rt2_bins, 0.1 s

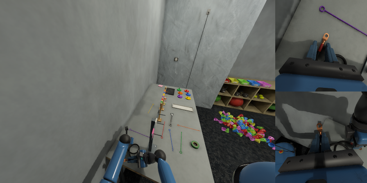R 445 -41 66, 31 83 -46, 92 -14 37, 9. L 619 -61 18, 49 -17 -86, -34 -94 -1, 28. Base. Camera 117 -20 814, 84 -20 -50, -23 -97 0

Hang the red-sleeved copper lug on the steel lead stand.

0 128 128 128 128 128 128 255 128 128 128 128 128 128 254 128 128 128
